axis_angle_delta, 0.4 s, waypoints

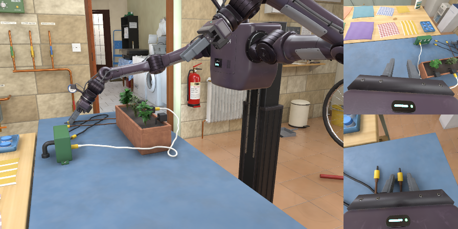R 759 -382 838, 63 -6 -78, -10 -100 0, 34. L 493 332 1180, 74 -19 -65, -25 -97 0, 34. Base. Camera 845 994 1222, -40 -87 -27, -91 42 0

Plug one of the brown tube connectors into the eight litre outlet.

right position: 0.0 0.1 -0.1; rotation: -0.37 0.56 -0.74 0.6; gripper: 0.0
left position: 0.0 0.0 0.0; rotation: 0.09 0.03 1.00 0.2
base: 0.0 0.0 0.0
